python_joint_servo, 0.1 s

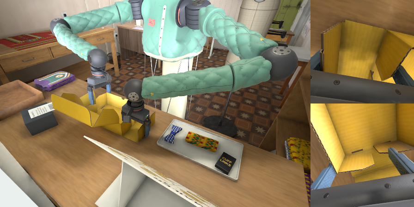R joints 81 26 -95 112 68 -81 -13, 675 55 916, 17 4 -98, 97 19 17, 106. L joints 73 62 -90 113 78 -76 64, 680 320 868, 1 -7 -100, 19 -98 7, 110. Torso joints 719. Base. Camera 1024 727 1390, -62 -52 -59, -65 76 0
right.servo_j([1.406, 0.458, -1.665, 1.949, 1.193, -1.421, -0.231])
right.gripper.move(0.106)
left.servo_j([1.267, 1.076, -1.570, 1.977, 1.359, -1.322, 1.112])
left.gripper.move(0.110)
torso.move(0.719)
base.move(0.000, 0.000, 0.000)

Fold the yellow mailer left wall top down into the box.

right.servo_j([1.398, 0.450, -1.666, 1.923, 1.228, -1.427, -0.252])
right.gripper.move(0.101)
left.servo_j([1.261, 1.067, -1.562, 1.974, 1.365, -1.308, 1.123])
